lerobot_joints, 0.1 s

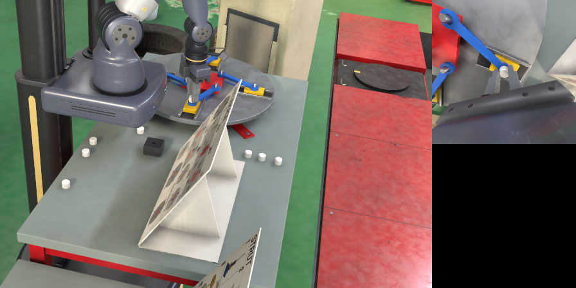R joints -33 35 132 1 12 -8, 254 128 96, 0 1 -100, 63 -77 0, 20. Torso joints 584. Base. Camera 546 -1459 1011, -11 82 -56, 98 19 9
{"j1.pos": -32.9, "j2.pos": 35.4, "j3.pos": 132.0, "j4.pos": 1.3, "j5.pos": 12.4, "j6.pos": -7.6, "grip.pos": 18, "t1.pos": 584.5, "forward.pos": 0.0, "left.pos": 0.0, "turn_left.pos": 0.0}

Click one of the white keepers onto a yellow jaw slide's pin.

{"j1.pos": -33.0, "j2.pos": 35.8, "j3.pos": 131.9, "j4.pos": 1.2, "j5.pos": 12.1, "j6.pos": -7.4, "grip.pos": 27, "t1.pos": 584.6, "forward.pos": 0.1, "left.pos": 0.0, "turn_left.pos": 0.0}
